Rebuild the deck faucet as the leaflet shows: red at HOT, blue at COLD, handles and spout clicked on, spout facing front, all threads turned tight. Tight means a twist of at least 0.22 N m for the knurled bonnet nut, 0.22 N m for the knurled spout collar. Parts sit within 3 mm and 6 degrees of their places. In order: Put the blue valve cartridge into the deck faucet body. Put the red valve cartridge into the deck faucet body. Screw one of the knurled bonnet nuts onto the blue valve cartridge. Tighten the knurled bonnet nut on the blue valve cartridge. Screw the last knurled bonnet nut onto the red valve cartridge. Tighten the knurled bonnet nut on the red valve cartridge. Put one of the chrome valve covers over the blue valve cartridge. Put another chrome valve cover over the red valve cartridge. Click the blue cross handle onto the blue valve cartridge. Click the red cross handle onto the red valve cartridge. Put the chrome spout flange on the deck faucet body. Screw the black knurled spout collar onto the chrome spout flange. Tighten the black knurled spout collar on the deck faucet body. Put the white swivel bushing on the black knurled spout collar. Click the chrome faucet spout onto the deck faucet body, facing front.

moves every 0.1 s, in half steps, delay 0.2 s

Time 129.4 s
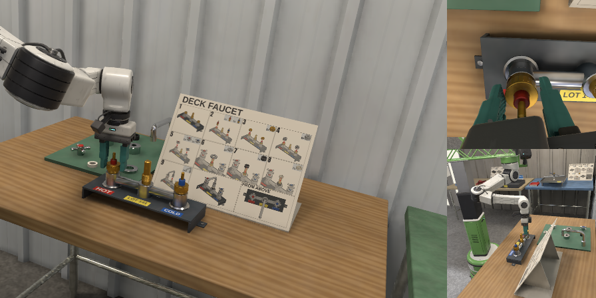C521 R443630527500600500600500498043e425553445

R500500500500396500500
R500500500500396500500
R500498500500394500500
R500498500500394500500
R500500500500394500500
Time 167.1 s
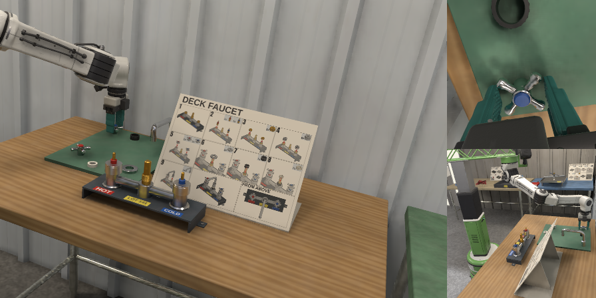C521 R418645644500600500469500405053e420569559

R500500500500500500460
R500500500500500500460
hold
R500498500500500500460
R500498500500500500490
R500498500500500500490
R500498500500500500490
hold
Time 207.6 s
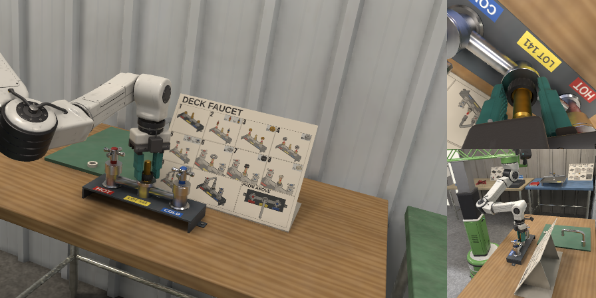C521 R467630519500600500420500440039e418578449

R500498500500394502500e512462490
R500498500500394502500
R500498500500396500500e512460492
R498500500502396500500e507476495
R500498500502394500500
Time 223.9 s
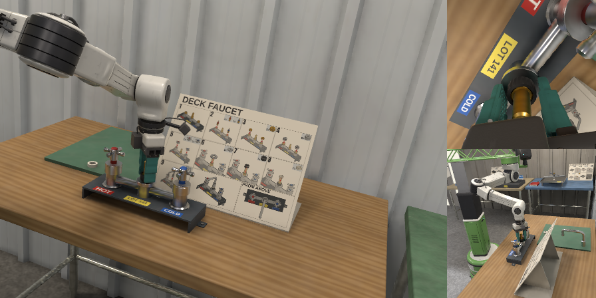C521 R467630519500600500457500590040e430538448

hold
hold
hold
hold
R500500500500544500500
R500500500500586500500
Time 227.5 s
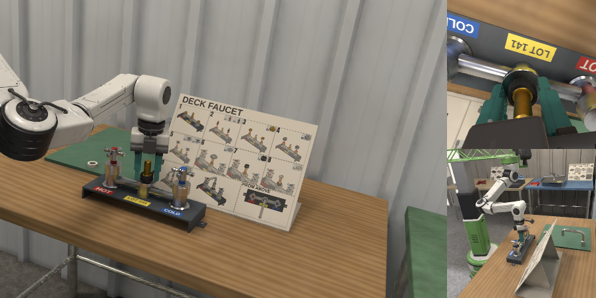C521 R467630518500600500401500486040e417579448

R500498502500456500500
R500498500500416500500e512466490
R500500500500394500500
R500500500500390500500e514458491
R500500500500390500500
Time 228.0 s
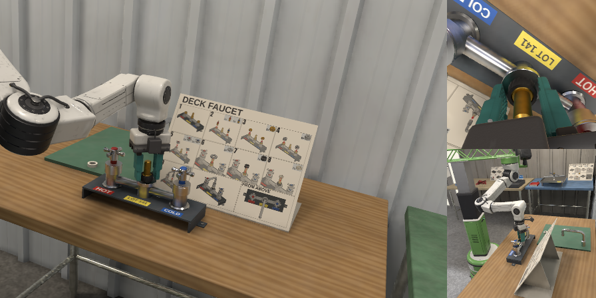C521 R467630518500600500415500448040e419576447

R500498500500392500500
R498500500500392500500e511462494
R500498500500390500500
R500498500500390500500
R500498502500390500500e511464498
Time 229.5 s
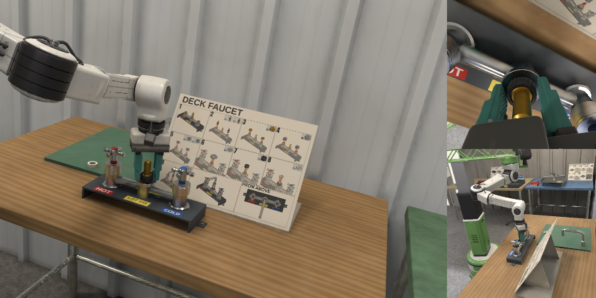C521 R467630519500600500592500539040e427549446

R500500500500390500500
R500498500500390500500
R498500500500392500500e505478505
R500500500500392500500
R500498500500390500500
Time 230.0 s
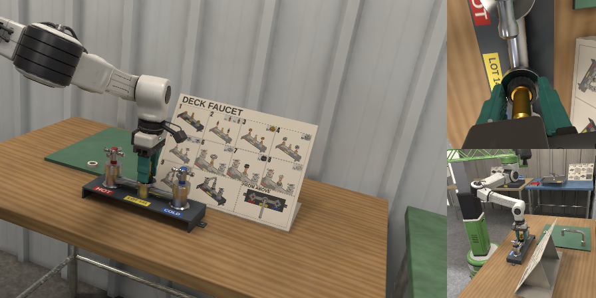C521 R467630519500600500517500599040e428543447

R500500500500390500500
R500498500502390500500e503476505
R500500500500398500500
R500498500500436500500
R500498500500476500500
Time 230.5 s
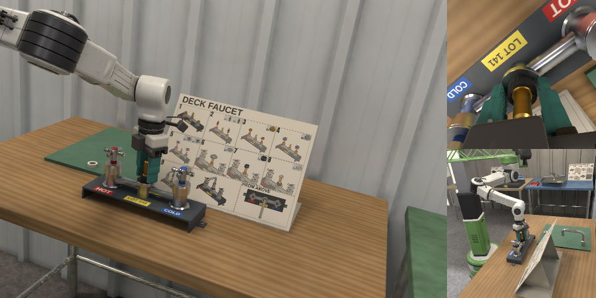C521 R467630519500600500427500568040e430537449

hold
R500500500500500500460
hold
hold
hold
hold
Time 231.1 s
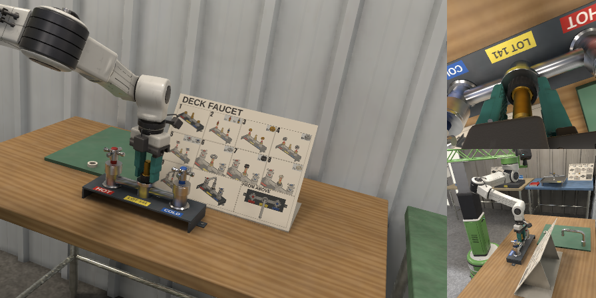C521 R467630519500600500415500552040e430536449

hold
hold
hold
R500500498500544500500
R500500498500588500500
R500500498500608500500e497518493
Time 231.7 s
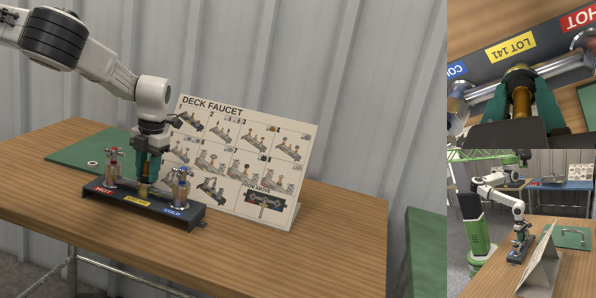C521 R467630519500600500416500555033e430536449

R500500500500610500500
R500500500500610500500
R500500500500608500500e493520492
R500500500500608500500
R500500500500608500500e495520495
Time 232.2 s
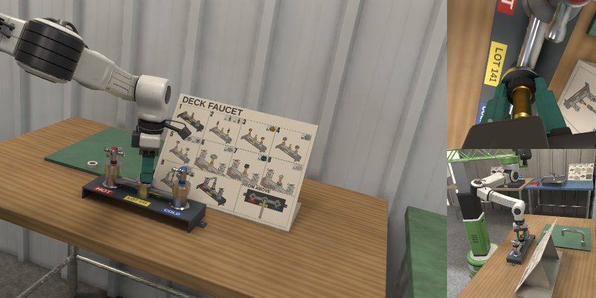C521 R467630519500600500499500600033e429541448

R500500500500608500500
R500500500500610500500
R500500500500610500500e495524497
R500500500500608500500
R500500500500608500500
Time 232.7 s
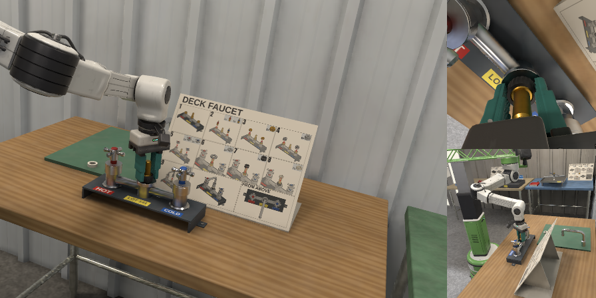C521 R467630519500600500583500556033e427547446

R500500500500608500500e494528499
R500500500500610500500
R500500500500610500500e494524499
R500500500500608500500
R502500500500608500500
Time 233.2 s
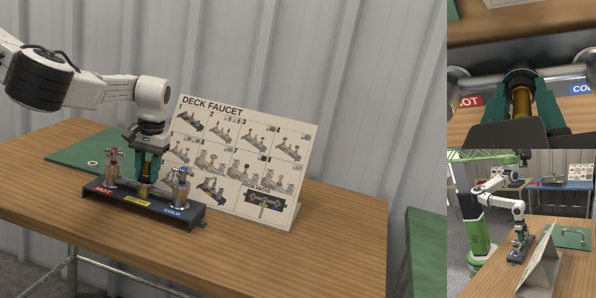C521 R467630519500600500592500461033e425554445

R502500500500610500500
R502500500500610500500e491530502
R502500500500608500500
R502500500500608500500
R502500500500608500500e491534504
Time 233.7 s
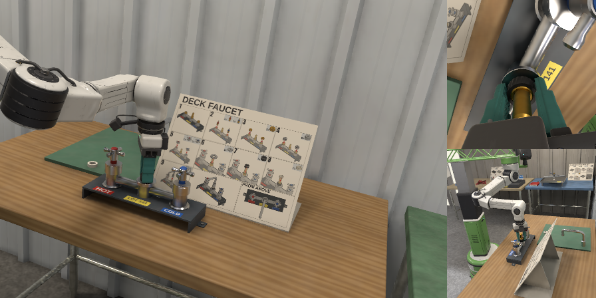C521 R467630519500600500518500402033e423562445

R502500498500606500500
R502500498500588500500
R502500498500568500500
R500500498500554500500e495514503
R500500500500544500500
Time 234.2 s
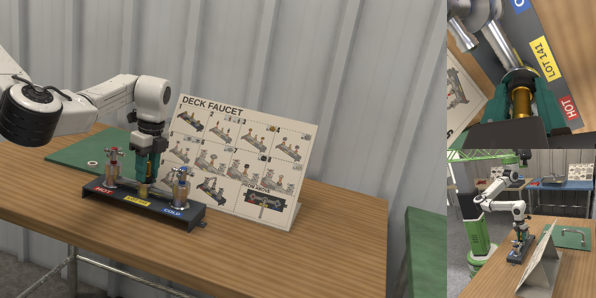C521 R467630519500600500436500424033e420571446

R500500500500536500500
R500500500500532500500
R500500500500530500500
R500500500500528500500
R500500500500518500500
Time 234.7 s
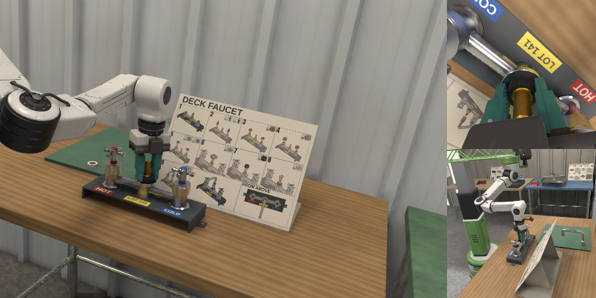C521 R467630518500600500414500450033e419574447

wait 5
R500500502
hold
hold
R500500500500500500500
hold
hold
hold
R500500500500500500512
hold
hold
hold
hold
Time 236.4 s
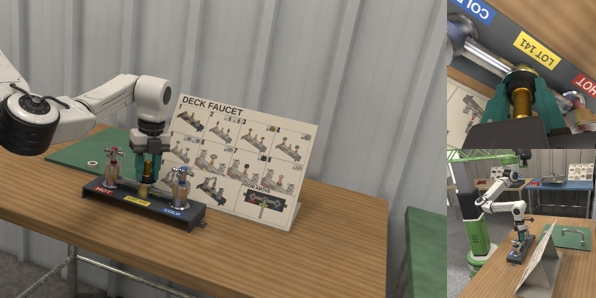C521 R467630518500600500409500458033e419576447

hold
R500492500
R497472503500502500500
R492446508
R482424517e517464498
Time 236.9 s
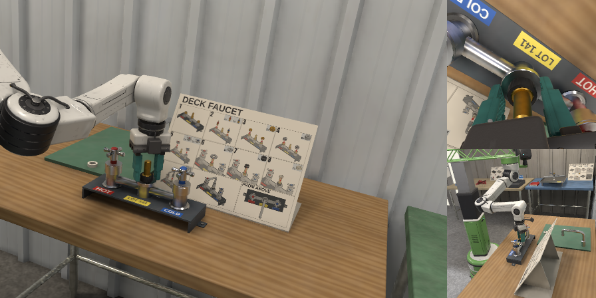C521 R467630519500600500409500458045e419576447

R471416530500496500496e527442500
R453430547500490500500e534424503
R437456564500484500500e535440516
R424488576500480502500e534478534
R419512583500478502500e531510548
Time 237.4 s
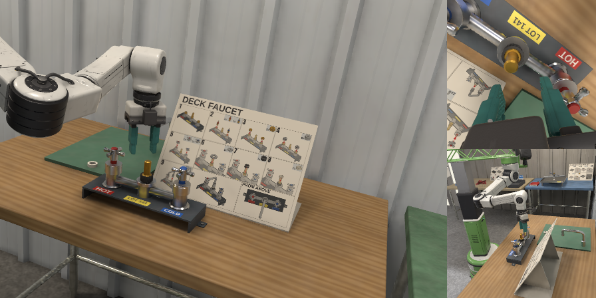C521 R461612525500600500410500455045e424564447

R419532583500476500500e528526557
R419544581502476500500e525532563
R422554577502476500500
R427558574500478500500
R429564571500480500500
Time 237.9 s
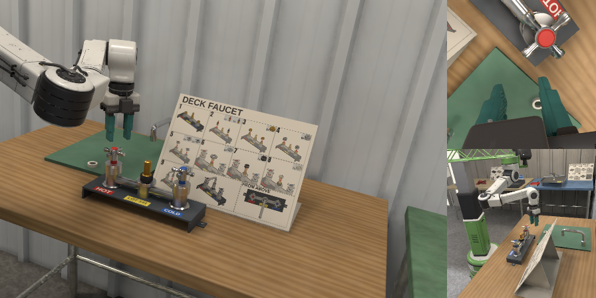C521 R440616546500600500421500438041e432565460

R437564564500484500500
R448558550502488500500
R463550537e490546539
R476538524500498500500e488538526
R487526514500498500500
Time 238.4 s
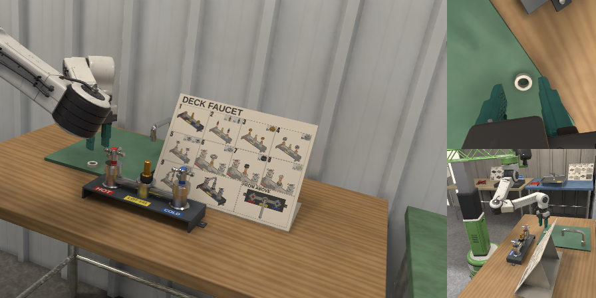C521 R422632563500600500433500426041e435577478

R495514505
hold
hold
hold
hold
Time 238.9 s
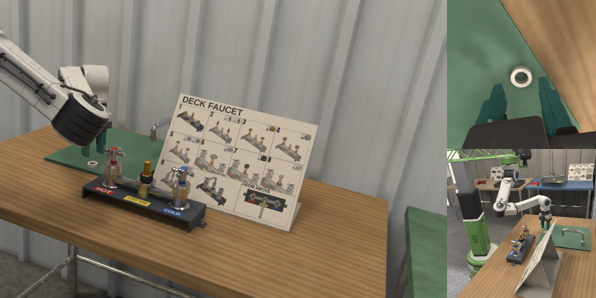C521 R419639566500600500434500425041e433582482

hold
R500498498
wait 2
R500498500
hold
R500504500
R500520500
R500532500
R500536500
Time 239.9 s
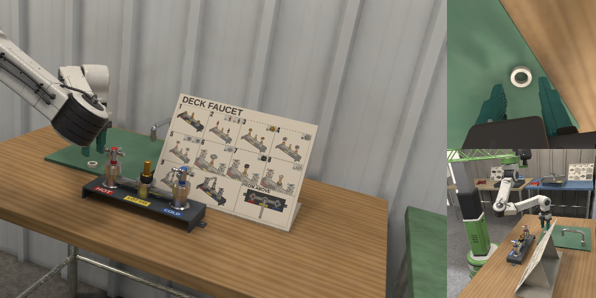C521 R419639566500600500434500425041e433582481

R500532500
R500524500
R500516500
R500508500
hold
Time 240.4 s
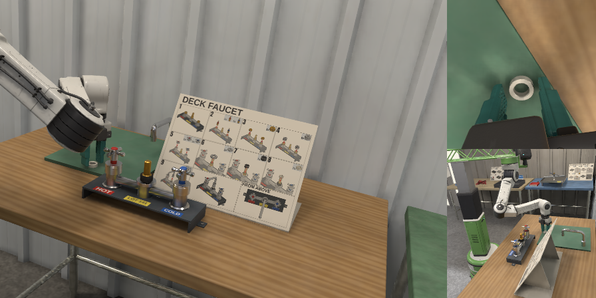C521 R419647566500600500434500425041e431586481

hold
R500500500500500500460
hold
hold
hold
hold
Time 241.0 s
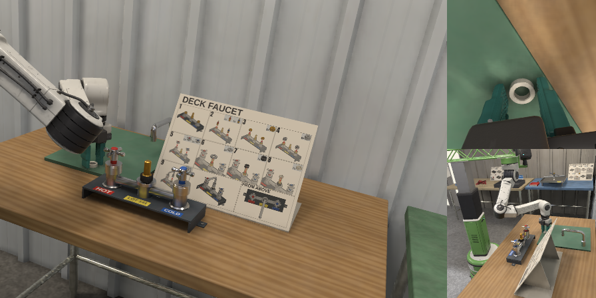C521 R419648566500600500434500425033e430587481

hold
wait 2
R500478498
R501452496e513476497
R511426488e519462488
R526412475e520452476
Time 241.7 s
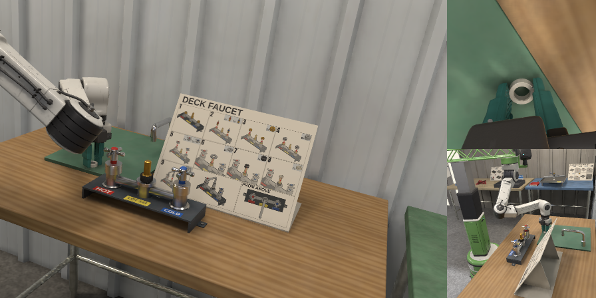C521 R419646566500600500434500425028e431586481

R544410456e514446454
R556416442e507442440
R566428432e496446432
R571438427e489450430
R576448424e483454429
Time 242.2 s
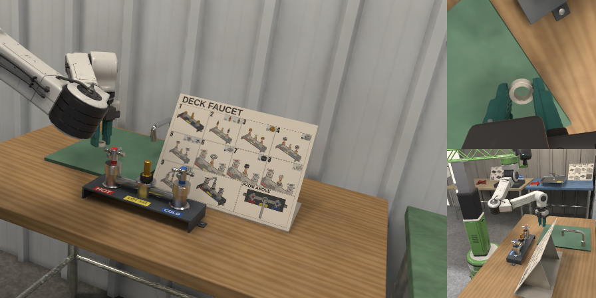C521 R428625558500600500434500425028e434574472

R579454421e478458432
R581462419e475462437
R581470419e474466443
R579480419
R576492422
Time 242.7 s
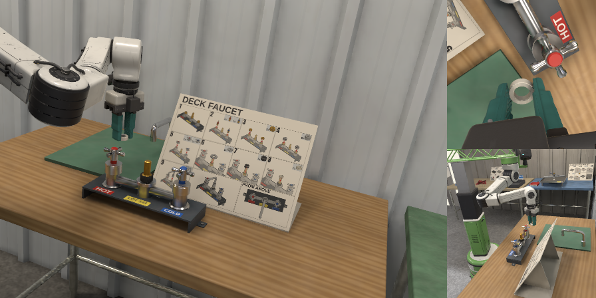C521 R448612538500600500434500425028e430562454

R563510436
R547524453
R526530473
R511528488
R502518498
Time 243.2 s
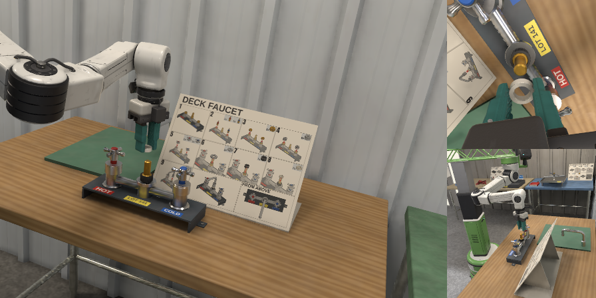C521 R466612520500600500434500425028e424559445

hold
hold
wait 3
R500502500
R500506500
R498508500
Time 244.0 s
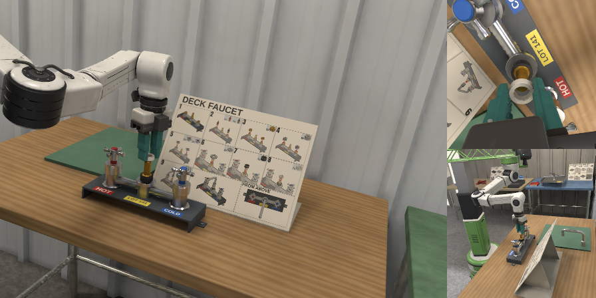C521 R467616519500600500434500425028e423562445

R498510500
R500512500
R500512500
R500510500500500498500e498500498
R500510500
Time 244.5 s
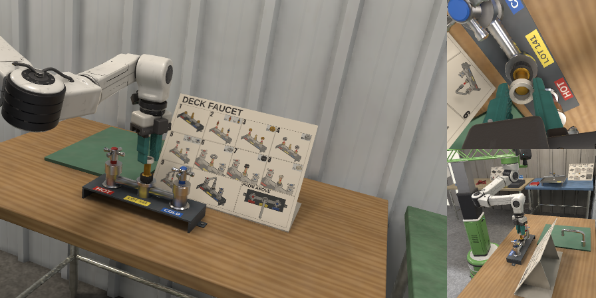C521 R467618519500600500434500425028e423563445

R500510500
R500512500
R500512500
R500512500
R500512500
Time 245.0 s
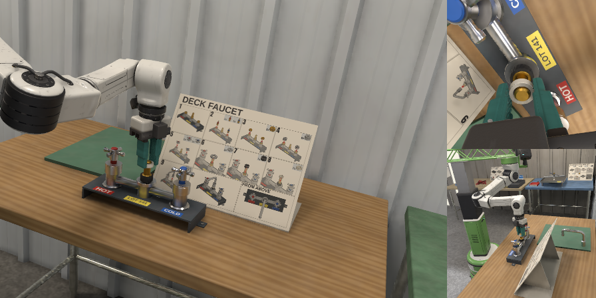C521 R467621519501600500434501425028e422564445

R500512500
R500510500
R500510500
R500512500
R500512500
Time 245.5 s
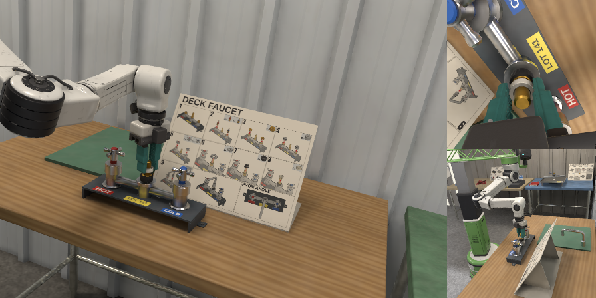C521 R467624519501600500434501425028e422566445

R500508500500500500513
hold
hold
hold
hold
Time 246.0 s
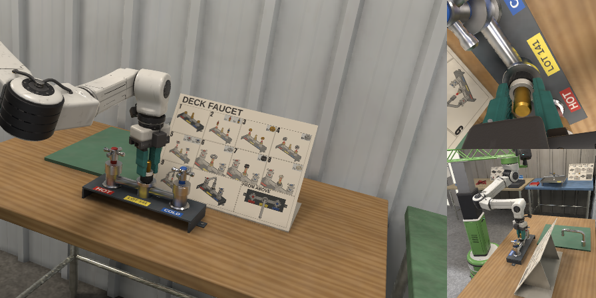C521 R467627519501600500434500425028e421567445

hold
hold
hold
R500476500
R500450502
R497422514e518454502
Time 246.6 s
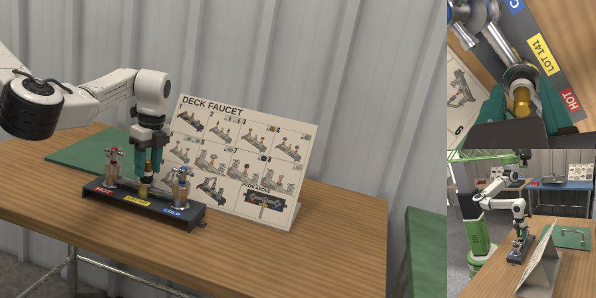C521 R467626519501600500434500425041e421567445

R493408531500496500492e530444515
R490410563500480500500e543446536
R486426591500462500500e554456561
R486446610500446500500e559464578
R489464618502434500500e556472590
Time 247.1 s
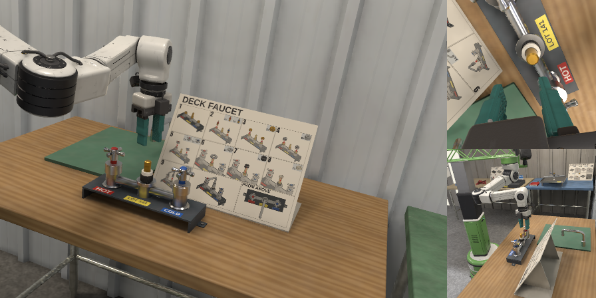C521 R465605528501600500441501419039e427557449

R491478625502426500500e552482601
R495486628502422498500e545482604
R497496628502420498500e538486609
R501502627502420498500e530492615
R507506626503420497500e522494615
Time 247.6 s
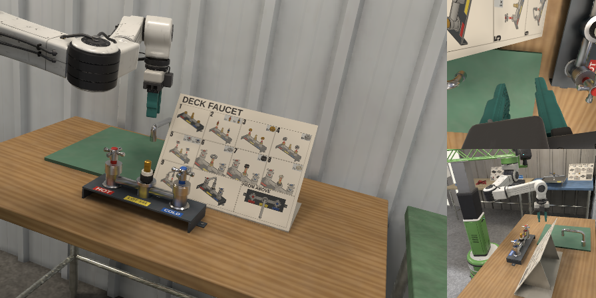C521 R463598561501600502501502400033e441549473

R512510625503420497500e514494616
R514516624501420496500e506496622
R518520625501424496500e496498620
R521524621503428495500e489500618
R524528614503436495500e481500617
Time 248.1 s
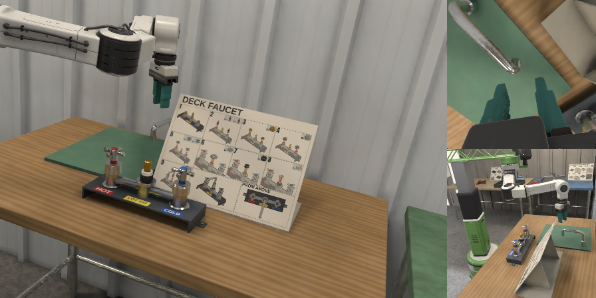C521 R465601594501600503568502427033e446547505

R524530597501450496500
R522530576501464496500
R516528550501480496500
R510524529
R508516512
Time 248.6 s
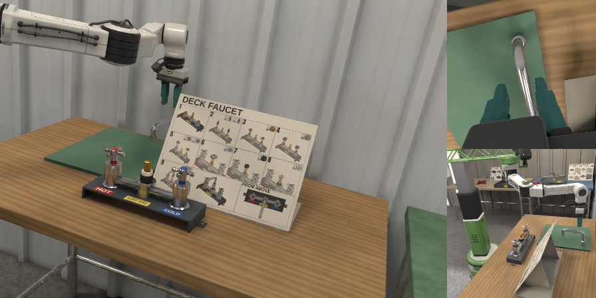C521 R470608620501600505594501466033e441548534

R503506503
R502500498502500500500
hold
hold
R500518500
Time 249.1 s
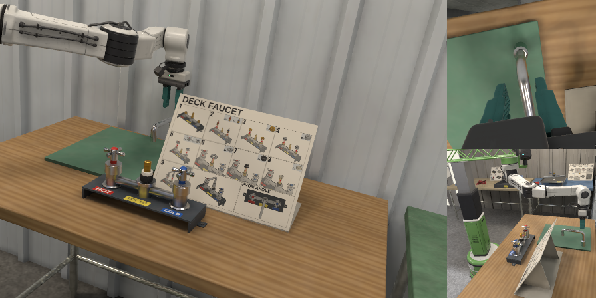C521 R471611623501600505594500467033e438549539

R500540500
R500560498500500498500e496528501
R500568498e494532501
R498570498e491534502
R500566500
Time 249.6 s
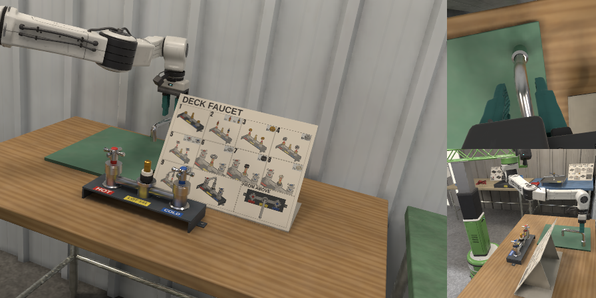C521 R471620623502600505594500467033e438553540

R500554500
R500544500
R500532500
R500524500
hold
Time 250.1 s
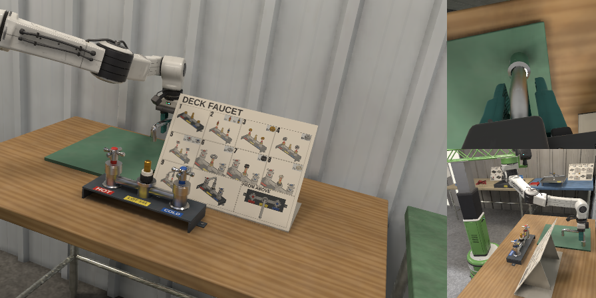C521 R471635622502600505594500467033e435561541

hold
R500498500
R500500500500500500467
hold
hold
hold
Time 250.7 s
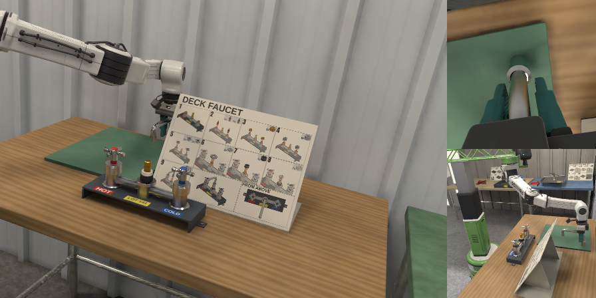C521 R471637623502600506594500467033e434563542

hold
hold
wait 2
R500476498
R500448498
R498416491e522456474
